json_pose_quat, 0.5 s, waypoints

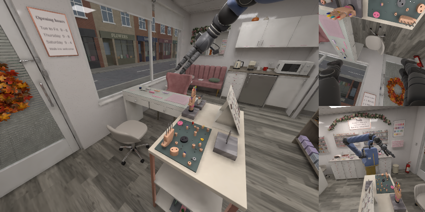R 821 106 1337, 25 59 -77, -97 18 -18, 152, tips 0 -92 177, 15 90 178, -15 90 178. Camera 142 27 1412, 83 30 -47, 34 -94 0
{"arm": {"position": [0.821, 0.106, 1.337], "rotation": [0.308, -0.626, 0.702, 0.145], "gripper": 0.152, "thumb": [0.000, -0.092, 0.177], "index": [0.015, 0.090, 0.178], "middle": [-0.015, 0.090, 0.178]}}

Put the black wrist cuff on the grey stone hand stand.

{"arm": {"position": [0.869, -0.021, 1.241], "rotation": [0.242, -0.407, 0.875, 0.101]}}
